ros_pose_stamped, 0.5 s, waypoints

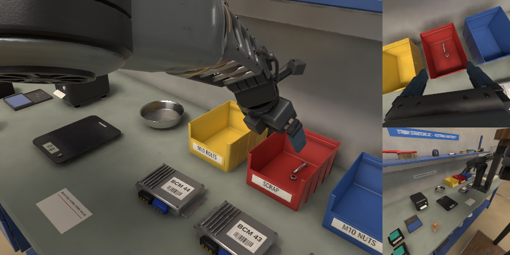R 890 -325 186, 58 -9 -81, -15 -99 0, 94. Camera 363 -560 542, 62 58 -53, 68 -73 0
pose: {position: {x: 0.8905, y: -0.3247, z: 0.1863}, orientation: {x: 0.948, y: -0.069, z: 0.308, w: 0.025}}
gripper: {position: 0.0940}

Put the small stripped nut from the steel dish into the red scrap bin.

finished: true
